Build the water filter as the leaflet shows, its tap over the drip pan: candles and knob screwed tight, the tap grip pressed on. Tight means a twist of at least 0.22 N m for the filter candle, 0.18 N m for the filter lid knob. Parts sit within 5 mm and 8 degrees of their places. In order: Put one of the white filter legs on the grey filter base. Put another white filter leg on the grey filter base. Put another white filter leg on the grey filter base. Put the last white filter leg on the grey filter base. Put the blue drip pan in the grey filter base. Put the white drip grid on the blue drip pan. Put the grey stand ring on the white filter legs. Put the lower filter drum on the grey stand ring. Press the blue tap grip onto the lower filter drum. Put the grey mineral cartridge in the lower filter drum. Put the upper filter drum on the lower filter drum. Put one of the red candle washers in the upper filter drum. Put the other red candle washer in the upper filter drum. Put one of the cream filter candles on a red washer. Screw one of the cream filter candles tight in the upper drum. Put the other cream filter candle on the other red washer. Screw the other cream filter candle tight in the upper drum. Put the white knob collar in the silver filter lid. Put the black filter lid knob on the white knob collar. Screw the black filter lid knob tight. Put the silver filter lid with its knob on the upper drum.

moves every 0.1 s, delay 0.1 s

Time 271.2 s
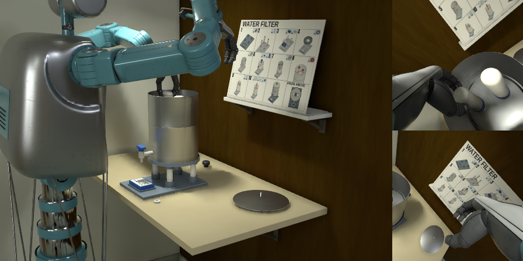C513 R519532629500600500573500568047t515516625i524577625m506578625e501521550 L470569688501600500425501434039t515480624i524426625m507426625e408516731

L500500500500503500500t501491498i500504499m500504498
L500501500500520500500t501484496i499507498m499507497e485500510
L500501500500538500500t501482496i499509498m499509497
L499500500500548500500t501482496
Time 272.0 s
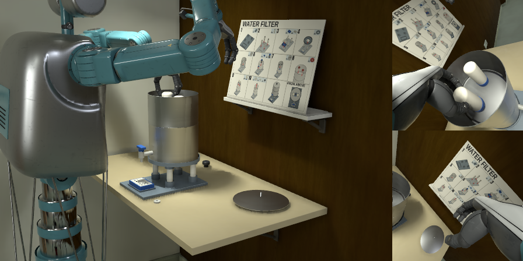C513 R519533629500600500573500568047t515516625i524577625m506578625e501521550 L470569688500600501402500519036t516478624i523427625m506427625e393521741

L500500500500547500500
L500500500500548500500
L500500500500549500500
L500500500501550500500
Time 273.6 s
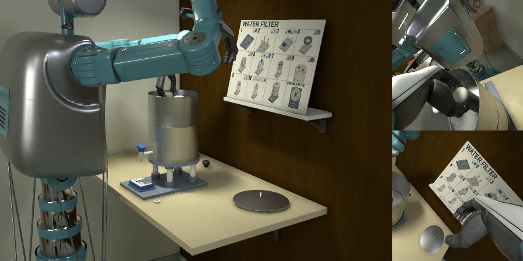C513 R519533629500600500573501568047t515516625i524577625m506578625e501521550 L470569688500600500558500581036t515479624i524428625m506428625e421531722

Lt500501500i500499500m500499500
Lt500501500i500498500m500498500
L500500500t500501500i500497500m500497500
L500500500500497500500t500502500i500497500m500497500
L500501500500480500500t500503500i500497500m500497500
L500501500500462500500e472501528
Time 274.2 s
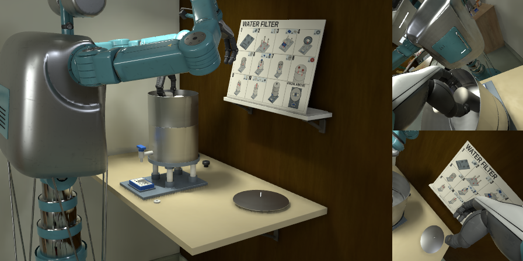C513 R519533629500600500573500568047t515516625i524577625m506578625e501521550 L471569688500600500554500584043t515483624i524425625m506424625e421531722

L499500501500452500500t500501500
L499500501500450500500i500499500
L500500500499450500500
L500500499499450499500e461491523
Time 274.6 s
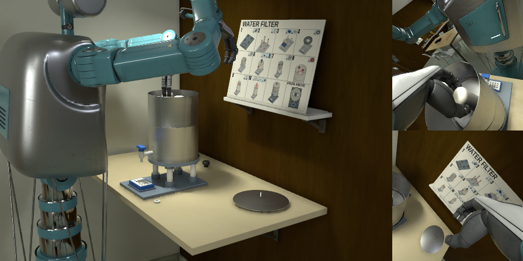C513 R519532629500600500573500568047t515516625i524577625m506578625e501521550 L470570688500600501488499599046t515484624i524423625m506423625e407532734

L500500500499450499500
L499500500499451499500
L499500500499452499500
L500500499499454499500
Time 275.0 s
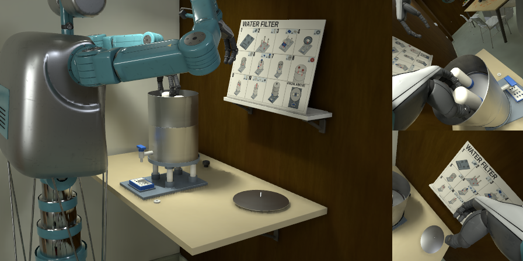C513 R519532629500600500573500568047t515516625i524577625m506578625e501521550 L470570689500600501425499566046t515484624i524423625m506423625e393527741

L500499499499454500500
L500499499499454500500e509483493
L501500500500452500500
L501500500500451500500
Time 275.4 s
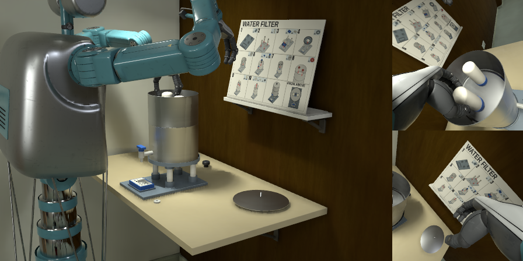C513 R519533629500600500573501568047t515516625i524577625m506578625e501521550 L470570688500600500400500505046t515484624i524423625m506423625e392520741

L501499500500450499500e532485479
L500499500500451499500
L500500500501465500500
L500501499501484500500
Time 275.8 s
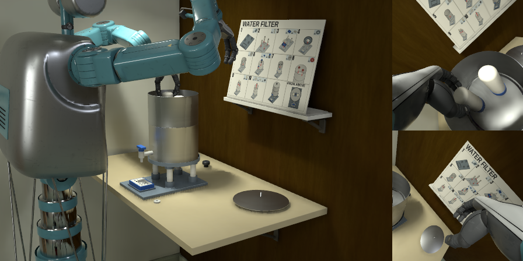C513 R519532629500600500573500568047t515516625i524577625m506578625e501521550 L470569688501600500420501439046t515484624i524423625m506423625e404514733

hold
hold
L500500500500500501500t500498500i500501500m500501500
Lt500494500i500505500m500505500
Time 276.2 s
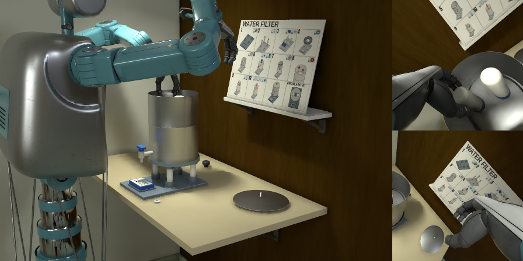C513 R519532629500600500573500568047t515516625i524577625m506578625e501521550 L470569688501600501425501434046t515484624i524423625m506423625e408514730

hold
Lt500495500i500505500m500505500
Lt501500500i500501500m500501500
L500500500500503500500t501493499i500503500m500503499
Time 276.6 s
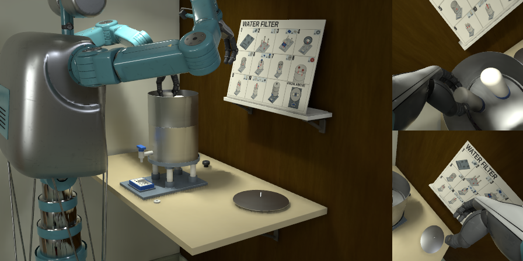C513 R519532629500600500573500568047t515516625i524577625m506578625e501521550 L470569688500600501425501433039t515480625i524427626m506427626e408514730

L500500500500520500500t501486497i499506499m500506498
L499501500499539501500t501481496i499509498m500509497e470506521
L499500501499548500500
L499500500500549500500t500482496i499510498m500510497
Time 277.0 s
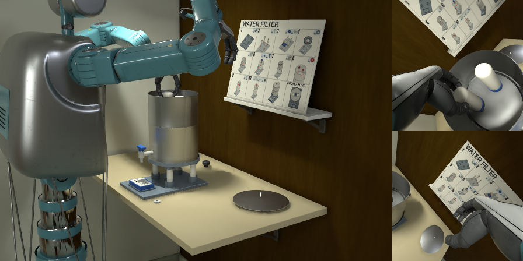C513 R519532629500600500573500568047t515516625i524577625m506578625e501521550 L470570688500600500406500466036t516478624i524427625m506427625e402515735

L500500500500549500500
L500500500500548500500
L500500500499546500500
L500500500499545500500
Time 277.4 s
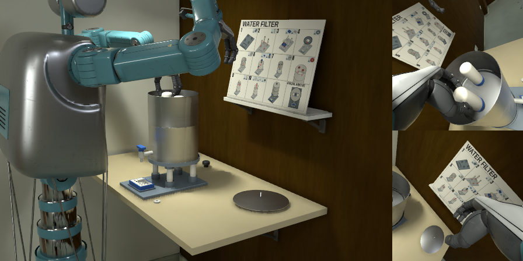C513 R519532629500600500573500568047t515516625i524577625m506578625e501521550 L470570688500600501406500535036t515478624i524428625m506427625e391521742

L500500500500547500500
L500500500501549500500
L500500500500550500500e529513487
L500500500500550500500
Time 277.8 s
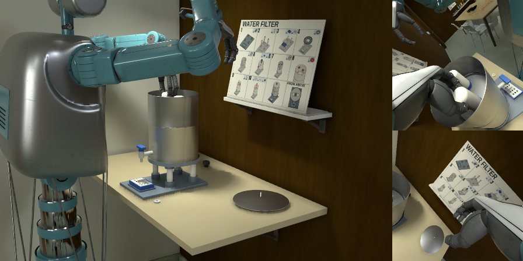C513 R519532629500600500573500568047t515516625i524577625m506578625e501521550 L470570688500600501450499587036t515479624i524428625m506428625e395528741

L500500499500550500500
L500500499500550500500e538502473
L500500499501550500500
L500499499501549500500
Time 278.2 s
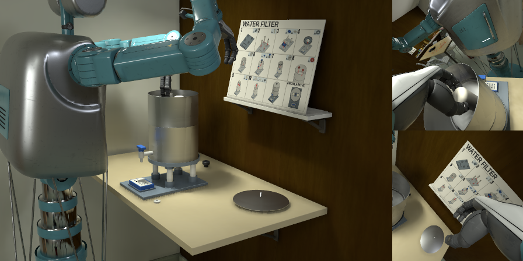C513 R519533629500600500573501568047t515516625i524577625m506578625e501521550 L470570688500600499521501598036t515479624i524428625m506428625e410531732

L500499499501535500500
L500499499501516500500
L499499500
hold
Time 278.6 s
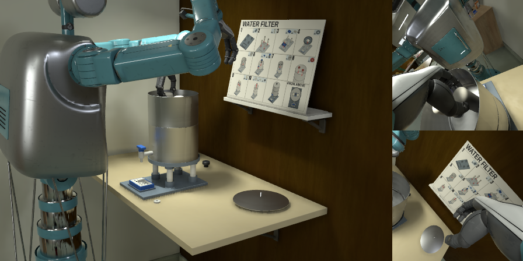C513 R519532629500600500573501568047t515516625i524577625m506578625e501521550 L470570688500600499559501581036t516479624i524428625m506428625e421531722

hold
Lt500488498i499506499m500506499
Lt500497500i500501500m500501500
Lt500501500i500499500m500499500
Lt500501500i500498500m500498500
L500500500t500501500i500498500m500498500
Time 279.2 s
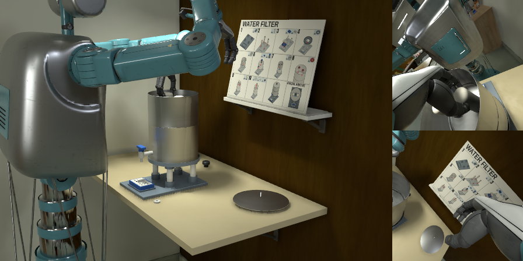C513 R519532629500600500573500568047t515516625i524577625m506578625e501521550 L470569688500600500559500581039t515481625i524427626m506427625e421531722

L500500500500496500500t500502500i500497500m500497500
L500501500500480500500t500503500i500496500m500497500e486499515
L500501500500462500500i500497500
L500500501500452500500
